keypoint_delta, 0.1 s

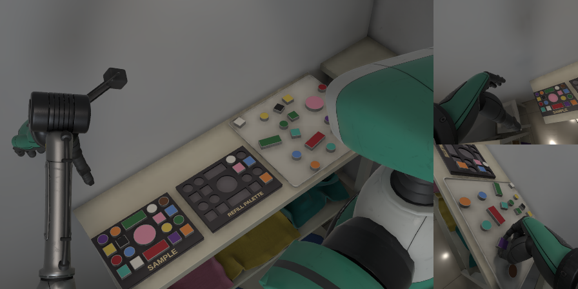R 283 1075 927, 0 100 -1, -91 0 41, 12, tips 15 28 125, 15 66 126, 6 43 73, -10 40 65, -21 39 59. L -294 627 506, 0 100 0, 74 0 -67, 96, tips 15 12 123, 21 -106 124, 4 -106 125, -13 -107 122, -28 -104 102. Base. Camera 1096, -5 77 64, 100 7 0

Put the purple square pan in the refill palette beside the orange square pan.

R499498500490500505512500495t501513497i502489497m500500497r500500497l501500498 L500500500 B500500500
